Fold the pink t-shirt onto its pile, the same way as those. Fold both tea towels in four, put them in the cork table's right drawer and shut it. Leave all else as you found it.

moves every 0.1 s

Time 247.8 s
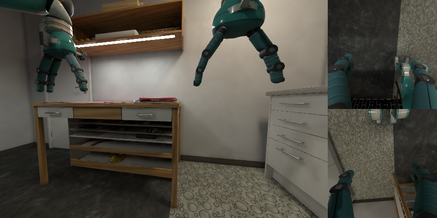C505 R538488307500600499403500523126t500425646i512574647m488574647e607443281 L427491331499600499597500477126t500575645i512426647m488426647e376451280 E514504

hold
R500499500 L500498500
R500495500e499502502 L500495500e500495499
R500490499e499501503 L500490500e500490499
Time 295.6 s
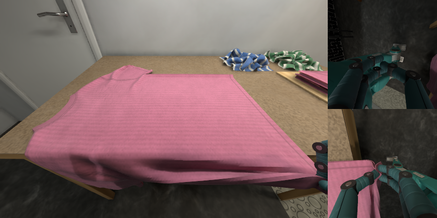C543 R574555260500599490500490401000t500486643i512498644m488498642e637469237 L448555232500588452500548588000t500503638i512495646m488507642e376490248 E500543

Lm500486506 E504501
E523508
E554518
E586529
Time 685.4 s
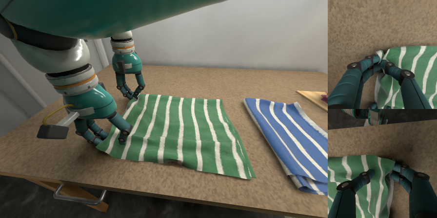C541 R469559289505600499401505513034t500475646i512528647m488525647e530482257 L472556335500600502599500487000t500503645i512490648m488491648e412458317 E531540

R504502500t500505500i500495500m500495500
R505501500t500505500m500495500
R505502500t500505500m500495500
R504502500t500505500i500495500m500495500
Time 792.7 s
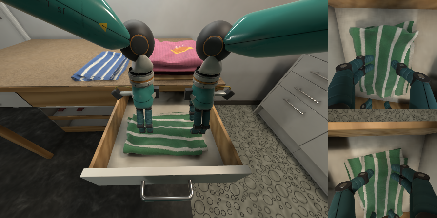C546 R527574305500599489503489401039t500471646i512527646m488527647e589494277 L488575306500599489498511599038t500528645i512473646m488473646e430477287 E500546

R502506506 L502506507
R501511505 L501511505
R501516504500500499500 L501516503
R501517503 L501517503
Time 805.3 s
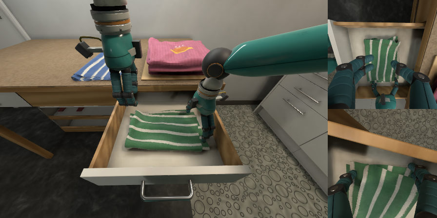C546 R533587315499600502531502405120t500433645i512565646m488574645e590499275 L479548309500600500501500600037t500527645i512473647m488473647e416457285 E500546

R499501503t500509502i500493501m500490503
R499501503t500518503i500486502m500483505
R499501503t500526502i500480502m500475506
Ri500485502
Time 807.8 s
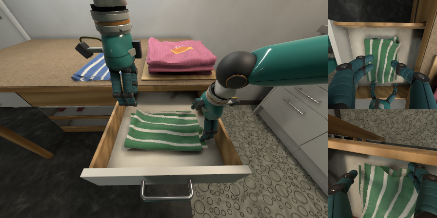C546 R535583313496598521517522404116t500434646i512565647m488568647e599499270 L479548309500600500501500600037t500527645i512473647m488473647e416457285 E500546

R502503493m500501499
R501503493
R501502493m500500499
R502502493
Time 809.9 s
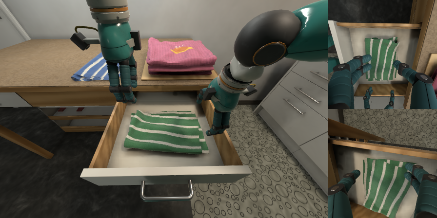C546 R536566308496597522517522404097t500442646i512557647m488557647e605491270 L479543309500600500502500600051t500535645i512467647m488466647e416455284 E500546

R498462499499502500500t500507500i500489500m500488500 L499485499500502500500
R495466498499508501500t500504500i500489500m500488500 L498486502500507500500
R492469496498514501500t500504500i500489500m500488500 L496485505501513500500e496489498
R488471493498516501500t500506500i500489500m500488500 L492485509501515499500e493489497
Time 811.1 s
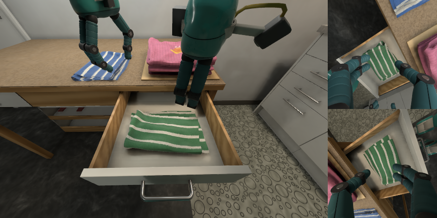C546 R517535297505599515459515410050t500464645i512531646m488531646e588482282 L470529322503600503554496584055t500537645i512465647m488464647e409449281 E500546

R479491492498516501500t500499500e477493510 L499498512501512499500
R478492493499516501500e477486510 L499498511501512500500
R478492494499516501500e477489508 L498499511501512500500
R478492494498516501500e476490507 L499499511502512499500
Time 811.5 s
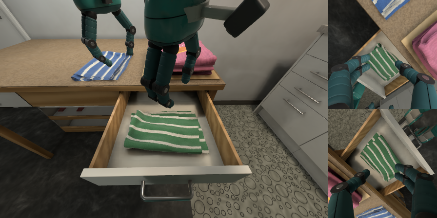C546 R507531294507599511438513423055t500463645i512536647m488535646e578478286 L469528327505600504569494572055t500537645i512465647m488464647e410450281 E500546

R477495494498516501500e476488507 L499500511501513499500
R476495494498516501500e476492505 L499499512501513500500
R476495495498516501500e476498503 L500499511501512500500
R476497496499516501500e476500502 L501500511501512499500
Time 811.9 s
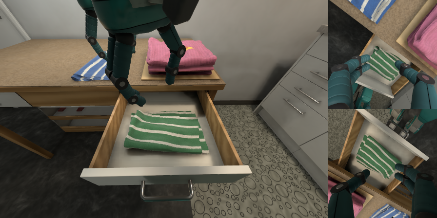C546 R496528291508599506419510443055t500463645i512536647m488536646e567475288 L469528333507600504583492555055t500537645i512465647m488464647e411451282 E500546

R478499496499514501500e478496502 L501500510501511499500
R486499497499509501500e487495501 L500499507501507500500
hold
hold
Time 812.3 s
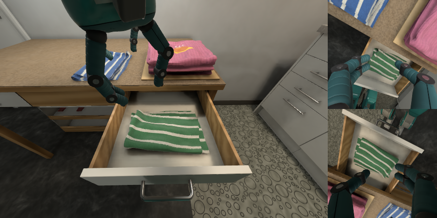C546 R491528290508600504413509452055t500463645i512536647m488536646e560474288 L469528335508600504587491548055t500537645i512465647m488464647e412452283 E500546

hold
hold
hold
B500501500
B500503499
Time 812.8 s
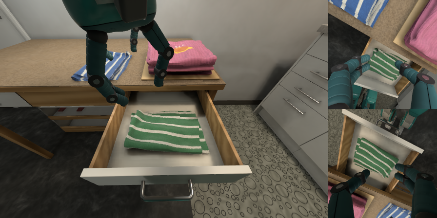C546 R491528290508600504413509452055t500463645i512536647m488536646e561474288 L469528335507600504587491548055t500537645i512465647m488464647e412452283 E500546

B500506498
B500509498
B500512497
B500514496
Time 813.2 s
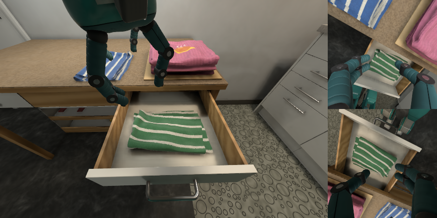C546 R491528290508600504413509452055t500463645i512536647m488536646e561474288 L469528335507600504587491548055t500537645i512465647m488464647e413452283 E500546

B499517495
B499520494
R499500500 B500523494
B500525493
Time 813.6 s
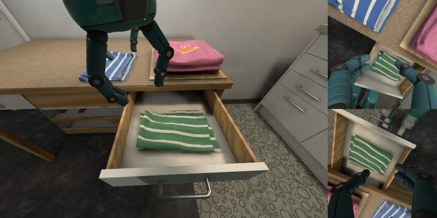C546 R491528290508600504413509452055t500463645i512536647m488536646e562474289 L469528335507600504587491548055t500537645i512465647m488464647e413452283 E500546

B499527492
B499529492
L500500499 B500531492
B500532491
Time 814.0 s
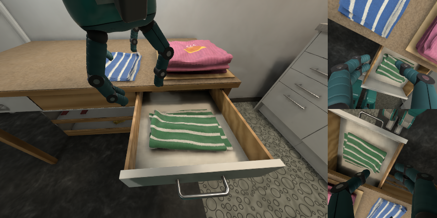C546 R491528290508600504413509452055t500463645i512536647m488536646e562474289 L469528335507600504587491548055t500537645i512465647m488464647e414452283 E500546

B500534490
B499536490
B499537490
B499537489
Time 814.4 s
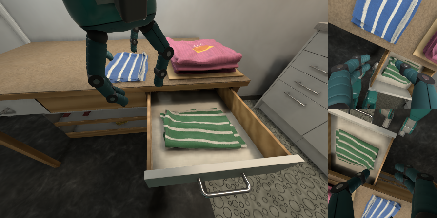C546 R491528290508600504413509452055t500463645i512536647m488536646e562474289 L469528335507600504587491548055t500537645i512465647m488464647e414452283 E500546

B500538489
B500539489
B500539489
B499539489
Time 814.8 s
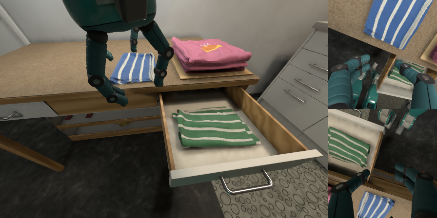C546 R491528290508600504413509452055t500463645i512536647m488536646e563474289 L469528335508600504587491548055t500537645i512465647m488464647e414452282 E500546

B499539490
B499538490
B500537489
B500536489
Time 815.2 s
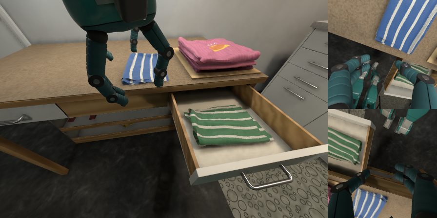C546 R491528290508600504413509452055t500463645i512536647m488536646e562474289 L469528335508600504587491548055t500537645i512465647m488464647e414452283 E500546

B500536490
B499534491
B499532491
B499531491
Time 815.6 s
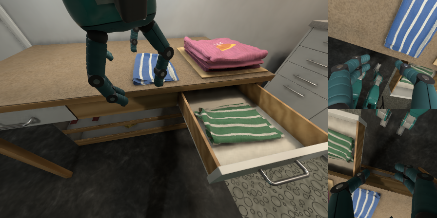C546 R491528290508600504413509452055t500463645i512536647m488536646e562474289 L469528335508600504587491548055t500537645i512465647m488464647e414452283 E500546

B500529492
B500527493
B500524493
B499522494
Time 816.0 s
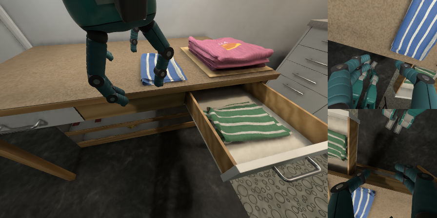C546 R491528290508600504413509452055t500463645i512536647m488536646e562474288 L469528335508600504587491548055t500537645i512465647m488464647e414452283 E500546

B499519495
B500517495
B500514496
B500511497
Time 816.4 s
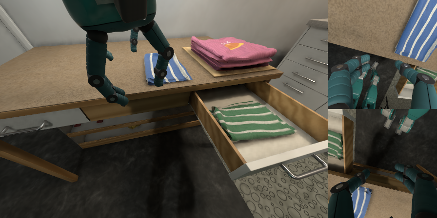C546 R491528290508600504413509452055t500463645i512536647m488536646e561474288 L469528335508600504587491548055t500537645i512465647m488464647e413452283 E500546

B500508498
B500505498
B500503499
B504503497
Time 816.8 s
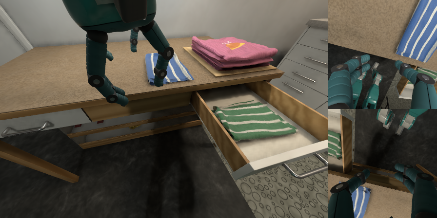C546 R491528290508600504413509452055t500463645i512536647m488536646e561474288 L469528335508600504587491548055t500537645i512465647m488464647e412452283 E500546

B512507492
B523513485
B533519478
B541523473
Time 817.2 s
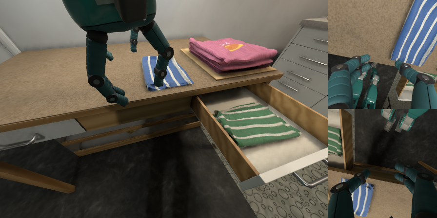C546 R491528290508600504413509452055t500463645i512536647m488536646e561474287 L469528335507600504587491548055t500537645i512465647m488464647e413452280 E500546

B548527468
B553529465
B555530463
B556531463
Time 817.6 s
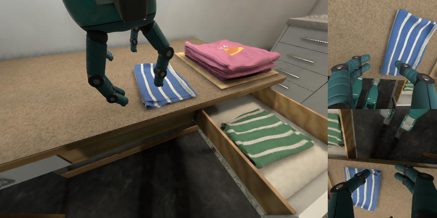C546 R491528290508600504413509452055t500463645i512536647m488536646e561474286 L469528335507600504587491548055t500537645i512465647m488464647e413452278 E500546

B555530464
B551528466
B546525469
B539522473
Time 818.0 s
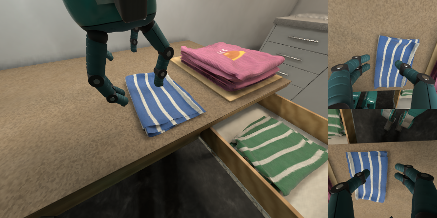C546 R491528290508600504413509452055t500463645i512536647m488536646e561474286 L469528335508600504587491548055t500537645i512465647m488464647e413452279 E500546

B531517479
B521512486
B511506492
hold
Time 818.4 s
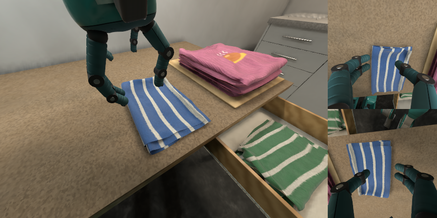C546 R491528290508600504413509452055t500463645i512536647m488536646e561474288 L469528335508600504587491548055t500537645i512465647m488464647e413452282 E500546

hold
hold
hold
hold
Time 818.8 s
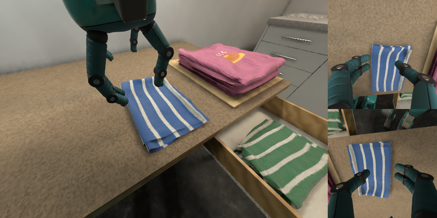C546 R491528290508600504413509452055t500463645i512536647m488536646e561474288 L469528335508600504587491548055t500537645i512465647m488464647e412452283 E500546

hold
hold
hold
hold
hold
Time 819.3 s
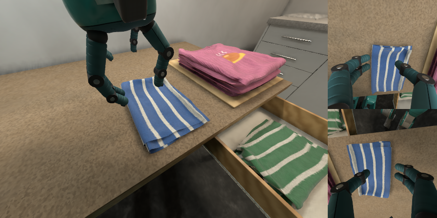C546 R491528290508600504413509452055t500463645i512536647m488536646e561474288 L469528335508600504587491548055t500537645i512465647m488464647e412452283 E500546

R499510498t500505500i500495500m500495500 L499510497t500495500i500505500m500505500
R499519497 L499519494
R499523496t500505500i500495500 L498524493i500505500m500505500
R498522497t500505500i500495500m500495500 L498522493t500496500i500505500m500505500
